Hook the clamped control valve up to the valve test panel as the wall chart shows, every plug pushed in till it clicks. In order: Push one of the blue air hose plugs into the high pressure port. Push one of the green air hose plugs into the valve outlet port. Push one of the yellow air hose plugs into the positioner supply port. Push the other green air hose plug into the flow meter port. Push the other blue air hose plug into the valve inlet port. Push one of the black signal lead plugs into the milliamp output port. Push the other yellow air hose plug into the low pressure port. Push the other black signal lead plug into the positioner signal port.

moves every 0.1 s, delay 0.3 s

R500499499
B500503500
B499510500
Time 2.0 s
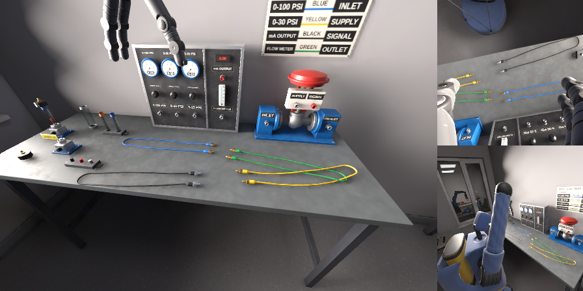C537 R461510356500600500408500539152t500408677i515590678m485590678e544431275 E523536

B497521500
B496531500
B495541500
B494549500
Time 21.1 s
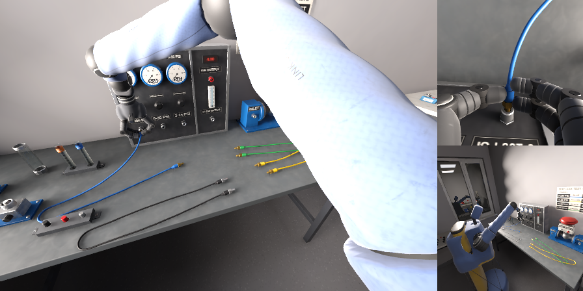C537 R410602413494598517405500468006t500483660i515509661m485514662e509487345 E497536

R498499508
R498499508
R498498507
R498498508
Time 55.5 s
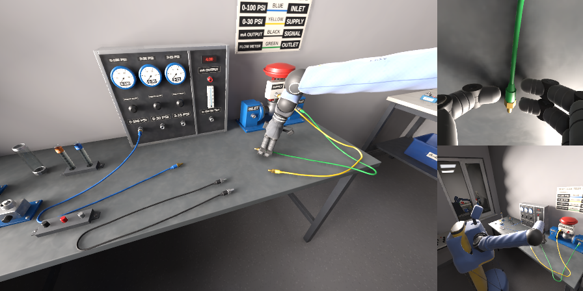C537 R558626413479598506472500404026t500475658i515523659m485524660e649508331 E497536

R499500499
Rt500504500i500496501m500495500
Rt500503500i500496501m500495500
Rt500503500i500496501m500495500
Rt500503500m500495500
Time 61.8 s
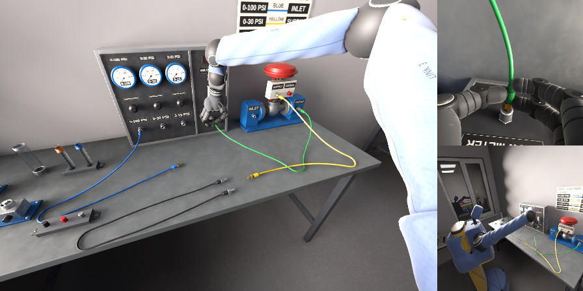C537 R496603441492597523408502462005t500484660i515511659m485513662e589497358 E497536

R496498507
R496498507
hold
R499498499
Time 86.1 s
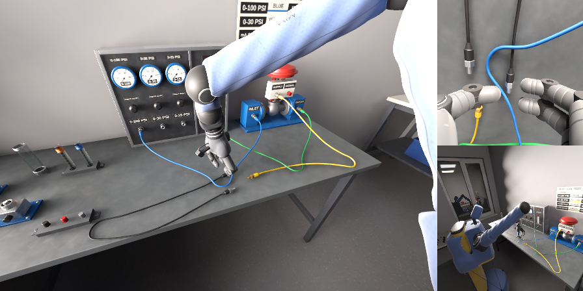C537 R507613368518598513443499582025t500475658i515523660m485523660e586475346 E497536

R500519500500502499500
R500523500500502499500e493515511
R499521500e493512509
R497516501e495512508
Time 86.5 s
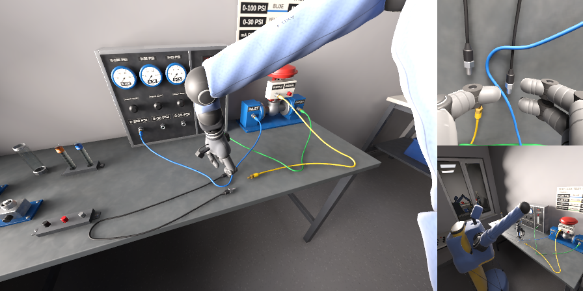C537 R507616369519597513444500583025t500475658i515523660m485523660e585478349 E497536

R496510503
R498507502
R499505500
R499502499
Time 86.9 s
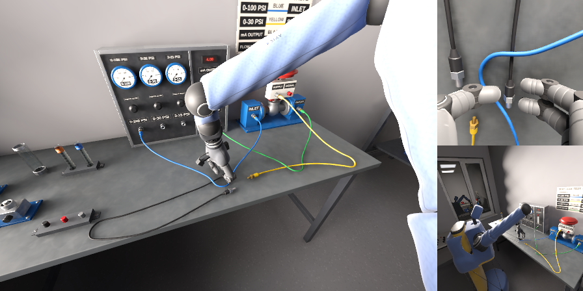C537 R507624369520597512445500584025t500475658i515523660m485523660e582482352 E497536

hold
Rt500504500i500497501m500496500
Rt500505500
R499501499t500505500i500497501m500496500
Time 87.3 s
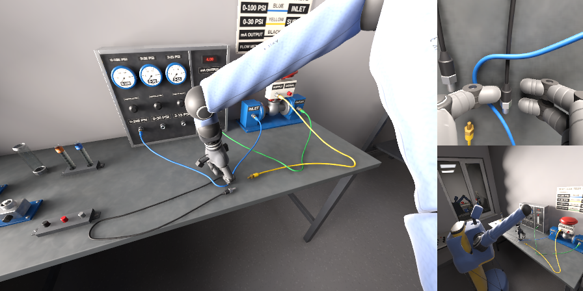C537 R507626370519597513445500584025t500475658i515523659m485523660e582483353 E497536

Rt500504500i500497501m500496500
Rt500503500i500497501m500496500
Rt500503500i500497501m500496500
Rt500499500i500497502m500496500
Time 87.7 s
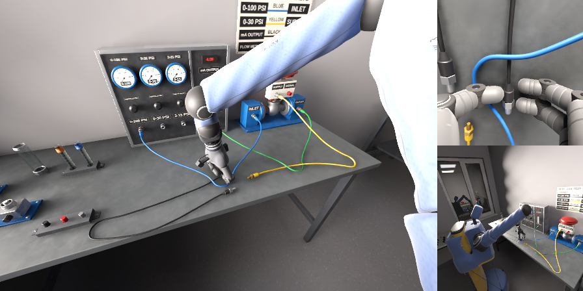C537 R507626370519597513445500584016t500480658i515519658m485519660e582484353 E497536

Rt500498500i500497502m500501500
Ri500497502
Ri500497502
Ri500497501
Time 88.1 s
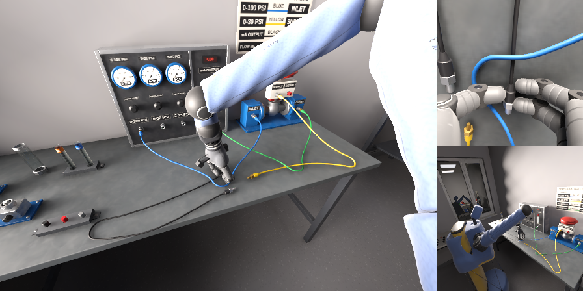C537 R507626370519597513445500584011t500482659i515515658m485515660e582484353 E497536

Ri500497501
Ri500497501
Rt500501500i500502502
Rt500509496i500497499m500494497
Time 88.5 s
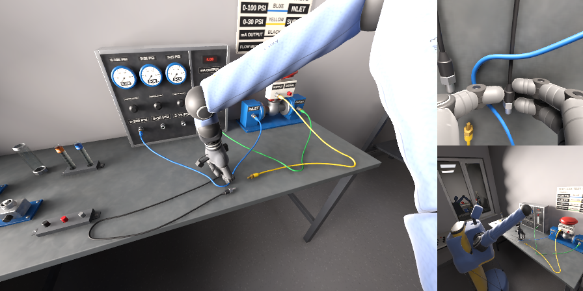C537 R507626370519597513445500584012t500480659i515511658m485517660e582484353 E497536

Rt500517491i500491495m500488494
Rt500520487i500486492m500484491
Rt500518489m500484492
Rt500518489i500485492
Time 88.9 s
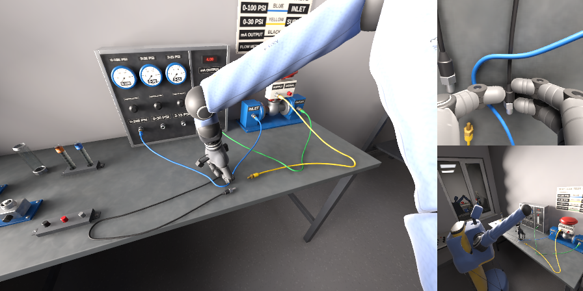C537 R507626370519597513445500584007t500484657i515511658m485516659e582484353 E497536

Rt500519488m500483491
Ri500484492
R500498498m500482491
R500485498500497500500
R501470499500493500500t500519488m500483491
R508457501500489500500t500516491i500487493m500485493e520473479
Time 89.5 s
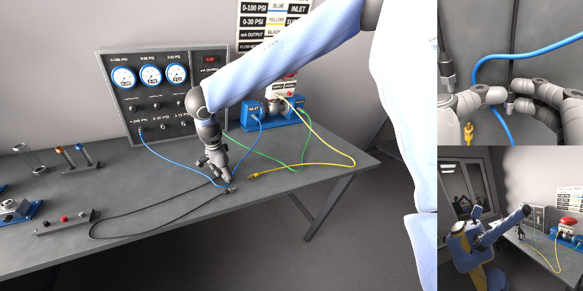C537 R507626370519597513445500584006t500484658i515510659m485516659e582484353 E497536

R517453502500485499500t500515491i500488493m500486493e529470474
R528458505499483499500t500516491i500487493e540477473
R535466508499483500500t500518489i500485492m500483491e548486473
R535471512499483500500t500520487i500483490m500482490e547490474
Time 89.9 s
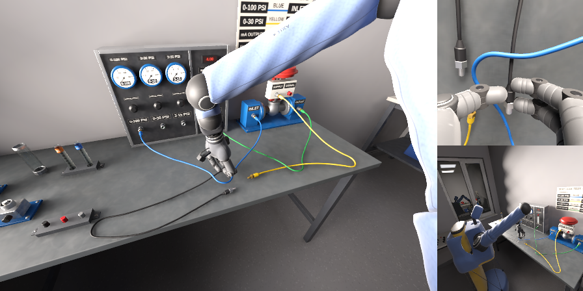C537 R508615370518597514438500578006t500485658i515510660m485516660e587476347 E497536

R529472514499482500500t500521486i500482489m500481489e539492476
R517470518500482499500m500480489
R505467521500482499500
R493465524500482499500
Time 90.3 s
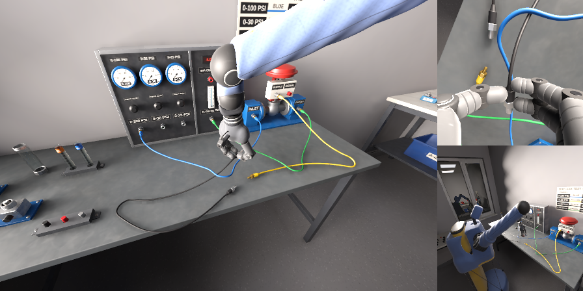C537 R522600374513598518420500560006t500485659i515510660m485516661e605468335 E497536

R486463526499482499500e496489492
R482462528500482499500e489488494
R479461529500482500500e486488496
R478461529500482500500e484489498
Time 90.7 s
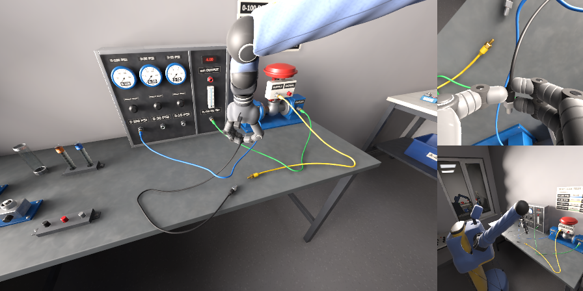C537 R524585385508598520406501533006t500485659i515510660m485516661e611463328 E497536

R478461529500482500500e482489499
R478463530500482500500e479490500
R478464532500483500500
R478468535500483500500
